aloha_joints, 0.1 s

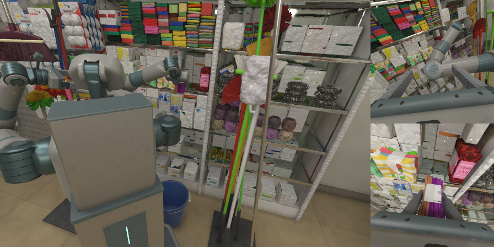R joints 96 -21 46 137 103 100 -67, 460 -504 1031, 56 -55 -62, -70 -71 0, 59. L joints 76 25 -16 139 -93 82 23, 426 16 1118, 31 -92 -22, -94 -27 -18, 128. Torso joints 455. Camera -538 21 1347, 78 -43 -46, -47 -88 4
[1.319, 0.443, -0.279, 2.422, -1.630, 1.423, 0.410, 1.00, 1.672, -0.358, 0.811, 2.398, 1.792, 1.744, -1.164, 0.46, 0.455]

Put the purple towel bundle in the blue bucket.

[1.319, 0.443, -0.279, 2.423, -1.630, 1.423, 0.410, 1.00, 1.675, -0.347, 0.832, 2.411, 1.803, 1.765, -1.203, 0.43, 0.455]
